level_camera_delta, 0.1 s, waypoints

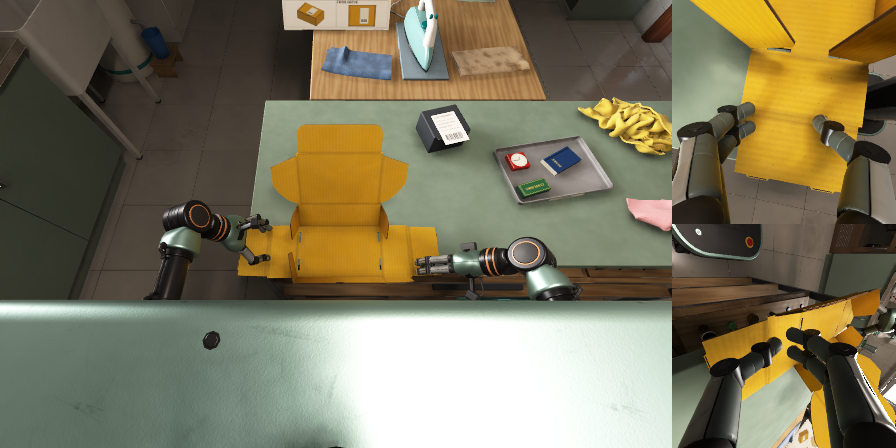R 218 723 206, -69 71 13, -73 -68 -12, 4, tips 0 -11 146, 12 10 147, -12 10 147. L -193 756 285, 47 88 12, 12 7 -99, 64, tips 0 41 145, 12 -39 147, -12 -40 146. Base. Head 0 66. Camera 1628, 0 91 41, 100 0 0

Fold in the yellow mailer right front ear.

R480520440509501498501t500500500i500500500m500501500 L501510501501499500496t500494501i500500500m500496501 B500500500 E501500
